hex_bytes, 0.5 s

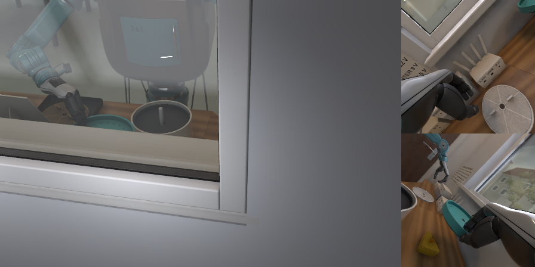R -351 796 1154, 32 87 -38, 57 -50 -65, 2, tips 15 38 125, 21 54 126, 4 56 125. L 124 806 1063, 0 100 1, 29 -1 96, 23, tips 15 -28 124, 21 -66 125, 4 -66 126. Camera 960, -2 59 81, 100 3 0

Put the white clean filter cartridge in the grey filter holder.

800800800800800800FFF8008008008008008008008008007F97FAB8F7F98057E6C3C800800800800800800800800800
